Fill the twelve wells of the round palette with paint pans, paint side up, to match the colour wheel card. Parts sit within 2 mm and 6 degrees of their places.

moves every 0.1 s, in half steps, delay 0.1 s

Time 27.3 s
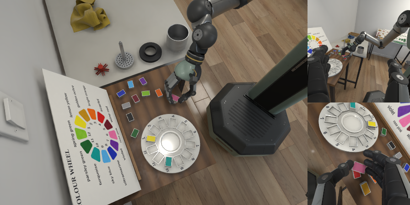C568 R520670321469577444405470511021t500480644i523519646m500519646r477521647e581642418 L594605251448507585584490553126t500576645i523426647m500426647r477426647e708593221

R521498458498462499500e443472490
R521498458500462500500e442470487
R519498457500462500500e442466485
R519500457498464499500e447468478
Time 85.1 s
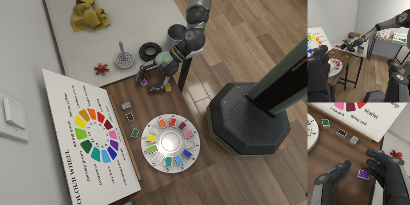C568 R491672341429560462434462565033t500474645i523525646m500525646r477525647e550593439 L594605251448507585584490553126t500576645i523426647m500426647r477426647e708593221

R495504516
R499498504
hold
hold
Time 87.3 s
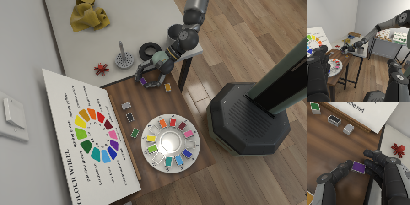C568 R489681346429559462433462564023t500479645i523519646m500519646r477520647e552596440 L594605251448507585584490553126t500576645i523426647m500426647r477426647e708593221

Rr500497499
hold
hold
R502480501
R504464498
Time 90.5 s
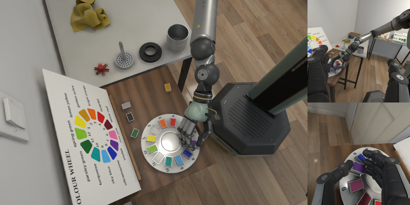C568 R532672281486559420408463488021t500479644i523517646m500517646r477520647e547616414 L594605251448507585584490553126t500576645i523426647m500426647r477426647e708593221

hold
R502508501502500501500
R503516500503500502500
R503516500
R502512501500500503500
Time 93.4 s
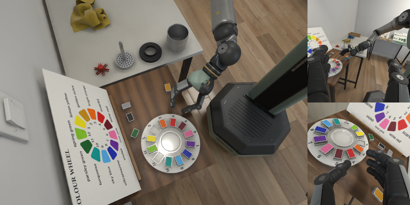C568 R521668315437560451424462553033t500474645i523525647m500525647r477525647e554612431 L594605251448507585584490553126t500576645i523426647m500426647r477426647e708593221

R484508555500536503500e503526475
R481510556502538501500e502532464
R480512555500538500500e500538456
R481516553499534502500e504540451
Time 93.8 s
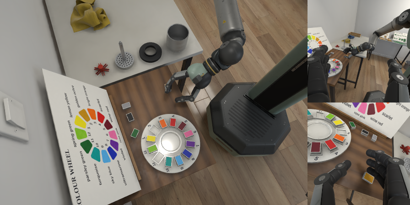C568 R517670328426560470441462571033t500474645i523525647m500525647r477525647e555617427 L594605251448507585584490553126t500576645i523426647m500426647r477426647e708593221

R485516541500528503500e515546459
R488512526500520503500e553566475
R494508518502512501500e562560491
R498502513502506501500e534532495
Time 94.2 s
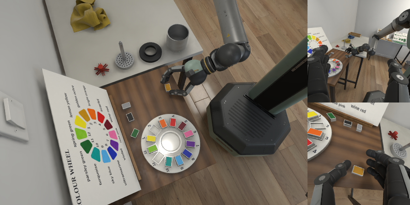C568 R514673337421560485456463582033t500474645i523525647m500525647r477525647e560627421 L594605251448507585584490553126t500576645i523426647m500426647r477426647e708593221

R498498503
hold
hold
hold
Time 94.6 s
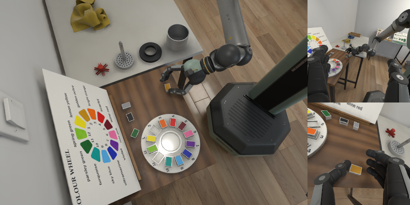C568 R514674338421560488459462583033t500474645i523525647m500525647r477525647e565631420 L594605251448507585584490553126t500576645i523426647m500426647r477426647e708593221

R502508501
R502520501e515508506
R502526501e521512508
R503524500t500501500i500498500m500498500r500498500e518510506
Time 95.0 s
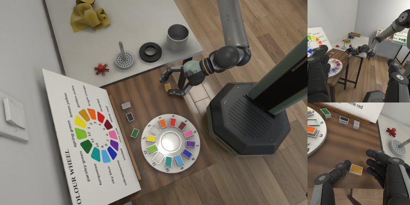C568 R514677338421560488459462583033t500474645i523525647m500525647r477525647e566631421 L594605251448507585584490553126t500576645i523426647m500426647r477426647e708593221

R502516501t500504500i500495500m500495500r500495500e510506503
R502508501r500495500
Rt500504500i500495500m500495500r500495500
Rt500504500
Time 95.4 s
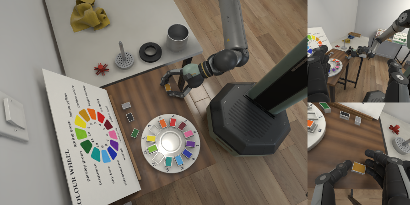C568 R514681338421560488459462583027t500476645i523521647m500521647r477522647e569633422 L594605251448507585584490553126t500576645i523426647m500426647r477426647e708593221

hold
hold
R502482501t500503499i500499499m500499499r500497499e508506499
R500466497500498500500i500498500m500498500r500496499e514510498
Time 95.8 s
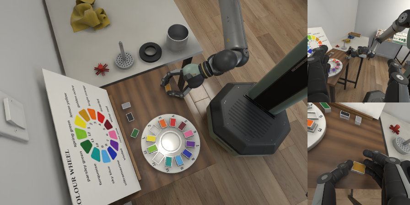C568 R514681338421560488459462583021t500479645i523518647m500518647r477520647e569633422 L594605251448507585584490553126t500576645i523426647m500426647r477426647e708593221

R496464482500490500500
R490468463499482502500
R483472445499474502500
R482476437500468500500
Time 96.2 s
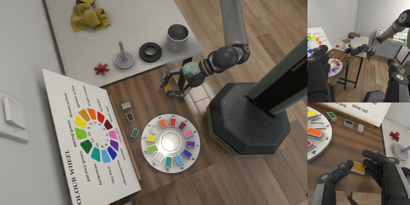C568 R512674334421559482453462580019t500479644i523517646m500517646r477520647e569632423 L594605251448507585584490553126t500576645i523426647m500426647r477426647e708593221

R482480433500466500500
R482484430498464499500
R482492427498462499500
R480496429498462499500e497514473
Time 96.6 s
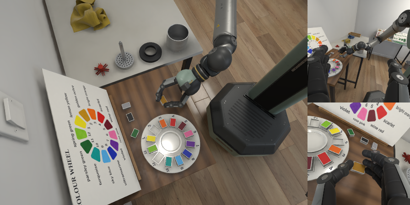C568 R507670318428559464435462566019t500479644i523516646m500516646r477520647e569631426 L594605251448507585584490553126t500576645i523426647m500426647r477426647e708593221

R479502427498462499500e483508463
R477506426498462499500
R482510437498468499500
R488512452498474499500
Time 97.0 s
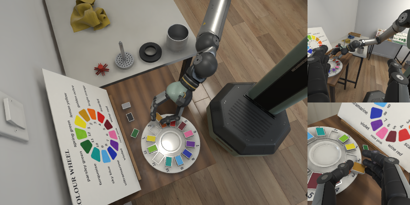C568 R503670302441559445420462546019t500479644i523516646m500516646r477520647e567633419 L594605251448507585584490553126t500576645i523426647m500426647r477426647e708593221

R495508474498484499500
R499502492
hold
hold
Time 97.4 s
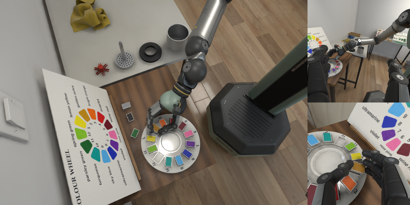C568 R501673295448559438414463536019t500479644i523516646m500516646r477520647e564633414 L594605251448507585584490553126t500576645i523426647m500426647r477426647e708593221

R502510501502498501500
R502520501
R502520501502500501500
R502514501r500497499
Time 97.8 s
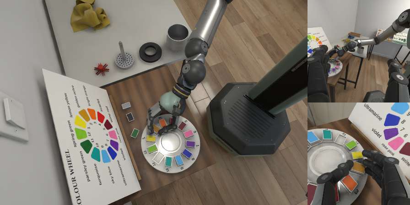C568 R501675295449559438414462535019t500479644i523516646m500516646r477520647e565634414 L594605251448507585584490553126t500576645i523426647m500426647r477426647e708593221

R502508501t500501500r500499500
R502504501t500499500r500501500
Ri500501500m500501500
Rt500499500i500502500m500502500r500501500
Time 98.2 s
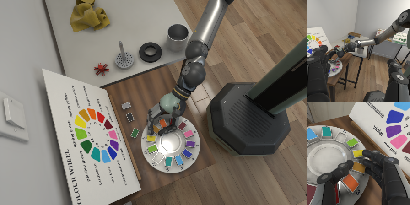C568 R501678295448560439414462535020t500479645i523516646m500516646r477521647e565634413 L594605251448507585584490553126t500576645i523426647m500426647r477426647e708593221

Rt500498500r500501500
Rt500497500i500504500m500504500r500503500
Rt500497500
R500496503t500498500i500505500m500505500r500501500
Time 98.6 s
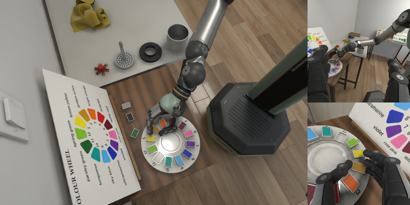C568 R501678295448560439414462535025t500477645i523519646m500519646r477523647e565634413 L594605251448507585584490553126t500576645i523426647m500426647r477426647e708593221

R500484503t500499500
R502470501
R498466499501508498500
R494472498501516498500e494502481
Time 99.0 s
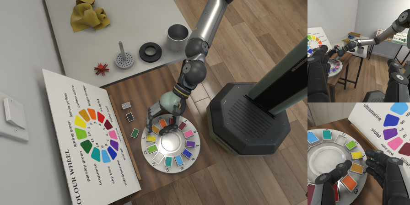C568 R501673295448560439415462536030t500476645i523523647m500523647r477523647e565634414 L594605251448507585584490553126t500576645i523426647m500426647r477426647e708593221

R491474496502524497500e495508469
R486472495502532497500e496512458
R485472494504536498500e494512451
R486470495504536498500e488504449
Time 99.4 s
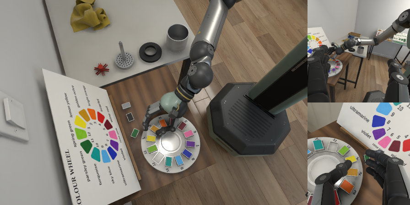C568 R498668294438562452423463552030t500476645i523523647m500523647r477523647e564635408 L594605251448507585584490553126t500576645i523426647m500426647r477426647e708593221

R486472495504534495500e481496449
R484472495502534494500
R482474497502536497500
R485476497502534497500
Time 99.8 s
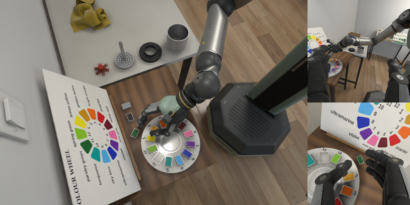C568 R494662293430565471437464569030t500475645i523523647m500523647r477523647e561635398 L594605251448507585584490553126t500576645i523426647m500426647r477426647e708593221

R482476497501534496500
R484476495501534496500
R485476497501534496500
R485478497501536496500
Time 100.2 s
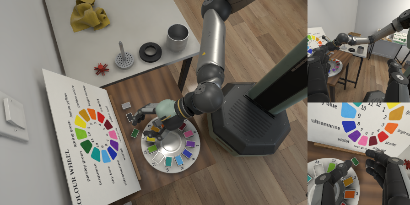C568 R490658292427568490456465583030t500475645i523523647m500523647r477523647e553629387 L594605251448507585584490553126t500576645i523426647m500426647r477426647e708593221

R482478497501534496500
R482478497499534494500
R484480498499534494500
R484482498499534494500
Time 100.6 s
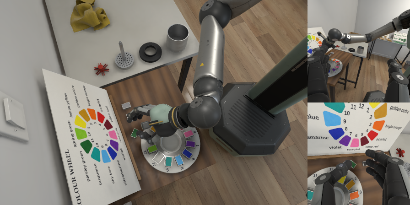C568 R487654292430571509478466592030t500475645i523523647m500523647r477523647e549623374 L594605251448507585584490553126t500576645i523426647m500426647r477426647e708593221

R481482499499536494500
R484484498499534494500
R487486498500528497500
R492492501498520499500
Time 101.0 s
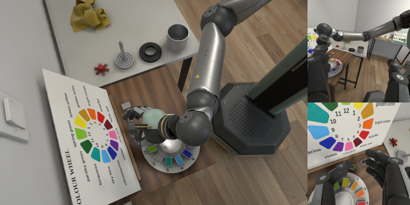C568 R483650291438574526501467594030t500475645i523523647m500523647r477523647e548617362 L594605251448507585584490553126t500576645i523426647m500426647r477426647e708593221

R496494502498510499500
hold
R500498503500500500500
hold
L500500503
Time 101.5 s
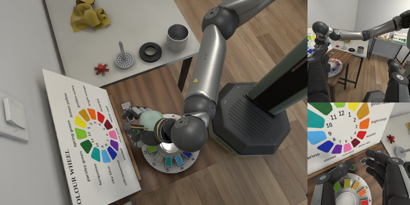C568 R482650291440574530507467594030t500475645i523523647m500523647r477523647e548615357 L594605251448507585584490553126t500576645i523426647m500426647r477426647e708593221

R500506503e502508494 L500506503e493508500
R500520503e502522494 L500520503e494520498
R500534503e502536494 L500534503e494536498
R500546503e504544495 L502546501e493544500
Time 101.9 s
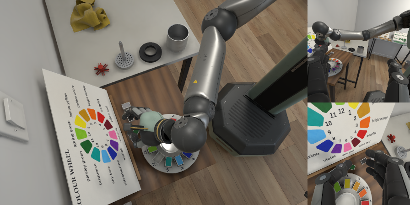C568 R482652291440574530507467594030t500475645i523523647m500523647r477523647e548617357 L594607251448507585584490553126t500576645i523426647m500426647r477426647e708595221

R502550501e505544494 L502550501e493544500
R502548501e505544494 L502546504e493542500
R500540503e502540494 L502540504e496540499
R502538504e501540496 L502538504e494540498
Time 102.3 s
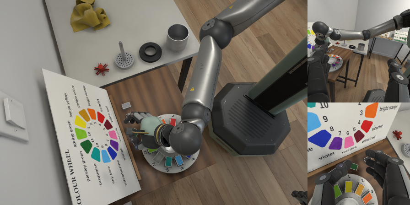C568 R482663291440574530507467594030t500475645i523523647m500523647r477523647e548627357 L594618251448507585584490553126t500576645i523426647m500426647r477426647e708605221

R500536503e502540494 L500538503e493540500
R502538501e502540494 L500538503e493540500
R502534501e502538494 L500534503e494538498
R500522503e499532494 L500522503e496532499
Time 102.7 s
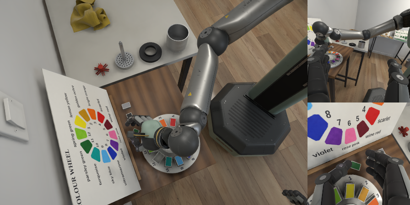C568 R482672291440574530507467594030t500475645i523523647m500523647r477523647e548636357 L594627251448507585584490553126t500576645i523426647m500426647r477426647e708614221

R500506503
hold
hold
hold
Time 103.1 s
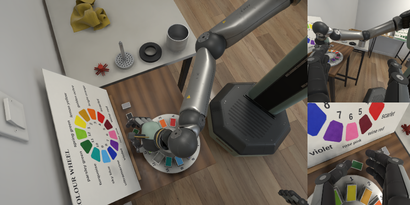C568 R482675291440574530507467594030t500475645i523523647m500523647r477523647e548640357 L594630251448507585584490553126t500576645i523426647m500426647r477426647e708618221

hold
R499512502
R499524502
R499528502500502500500
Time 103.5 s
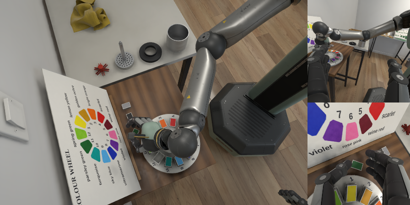C568 R482676291440574530507467594030t500475645i523523647m500523647r477523647e548640357 L594630251448507585584490553126t500576645i523426647m500426647r477426647e708618221

R500526503t500501500i500498500m500498500r500497499
R502518501t500504500i500495500m500495500r500494499
R500508503
Rt500501500i500499500m500499500r500499500
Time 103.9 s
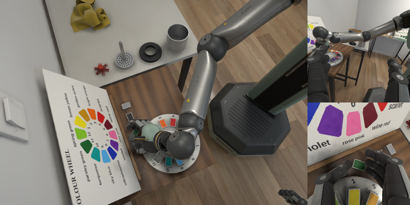C568 R482682291440574531508467594027t500476645i523522647m500522647r477521647e550642356 L594630251448507585584490553126t500576645i523426647m500426647r477426647e708618221

Rt500502500i500500499m500500499r500499500
hold
Rt500503499i500499500m500499500r500498499
R500496503r500497499
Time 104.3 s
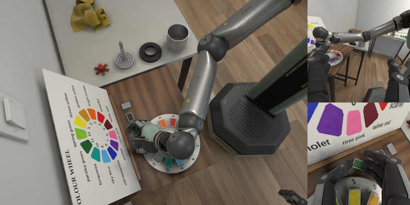C568 R482682291440574531508467594023t500478645i523520646m500520646r477520647e550642356 L594630251448507585584490553126t500576645i523426647m500426647r477426647e708618221

R502482501
R504466498
R517464487500504500500
R531468471500508500500
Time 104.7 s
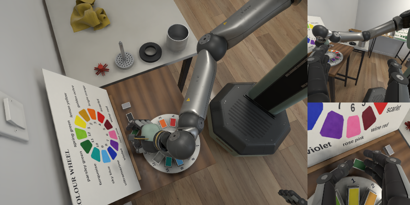C568 R482678291440574531508467594022t500479644i523519646m500519646r477520646e549641356 L594630251448507585584490553126t500576645i523426647m500426647r477426647e708618221

R547472453499514502500
R560476442500516503500
R567486435500518500500
R563496437500518500500
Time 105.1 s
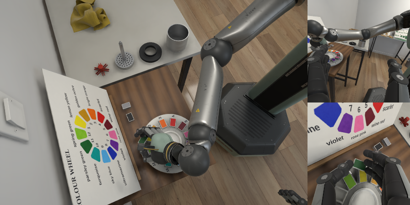C568 R491673281443573536517467593022t500479644i523519646m500519646r477520646e551635345 L594630251448507585584490553126t500576645i523426647m500426647r477426647e708618221

R551504451500514500500
R536508467500510500500
R518506486
hold
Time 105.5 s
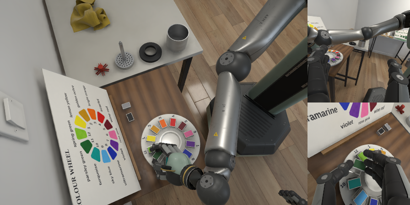C568 R503673269447573543527467590022t500479644i523519646m500519646r477520646e560630330 L594630251448507585584490553126t500576645i523426647m500426647r477426647e708618221

hold
hold
R502498504
R502504501
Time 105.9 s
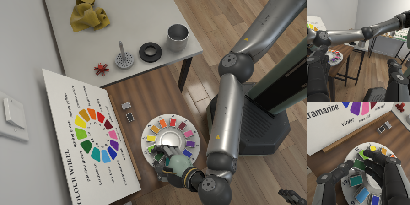C568 R503674269447573543527467590022t500479644i523519646m500519646r477520646e561630329 L594630251448507585584490553126t500576645i523426647m500426647r477426647e708618221

R502514501499502502500
R500518503
R500516503
R500510503t500501500r500498500
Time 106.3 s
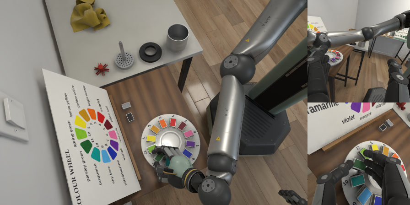C568 R503677268447573543528467590022t500479644i523519646m500519646r477520646e562630328 L594630251448507585584490553126t500576645i523426647m500426647r477426647e708618221

R500506503t500501500r500499500
Rt500499500i500501500m500501500r500501500
hold
Rt500498500i500502500m500502500r500501500
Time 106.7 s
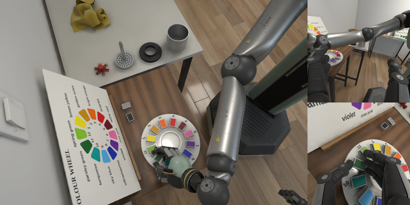C568 R503678268447573543528467590022t500479644i523519646m500519646r477521647e563631328 L594630251448507585584490553126t500576645i523426647m500426647r477426647e708618221

Rt500498500i500502500m500502500r500501500
Rt500498500i500502500m500502500r500502500
Ri500502500m500502500r500501500
R501498506i500502500m500502500
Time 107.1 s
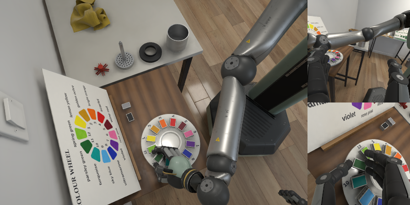C568 R503678268447573543528467590027t500477645i523521646m500521646r477523647e563631328 L594630251448507585584490553126t500576645i523426647m500426647r477426647e708618221

Rt500499500
R501498506
hold
hold
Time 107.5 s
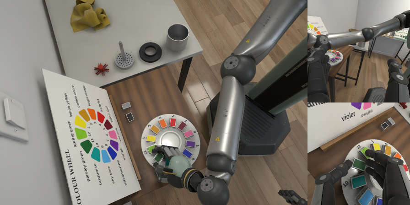C568 R503678269447573543528467590029t500476645i523523646m500523646r477523647e563631328 L594630251448507585584490553126t500576645i523426647m500426647r477426647e708618221

Rt500499500
R502494504
R502482504
R498468506500498500500
R491460523500492500500
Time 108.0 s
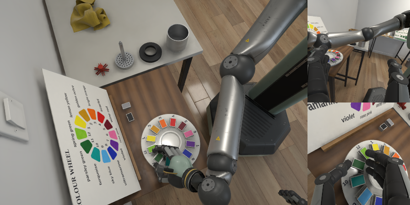C568 R504676269447573543528467590030t500475645i523523646m500523646r477523647e562631329 L594630251448507585584490553126t500576645i523426647m500426647r477426647e708618221

R481458543500482500500t500498500i500502500m500502500r500502500
R471456563500474500500t500495500i500506500m500506500r500506500
R466450574500468500500t500492500i500509500m500509500r500509500
R464452580500466500500t500489500i500511500m500511500r500511500e457530610
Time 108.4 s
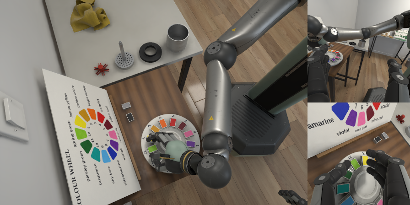C568 R498666278441573534513468594036t500472645i523526646m500526646r477526647e552634342 L594630251448507585584490553126t500576645i523426647m500426647r477426647e708618221

R465456578500466500500t500489500i500510500m500510500r500510500e471532603
R465458578500464500500
R466462577500464500500
R465466578500464500500
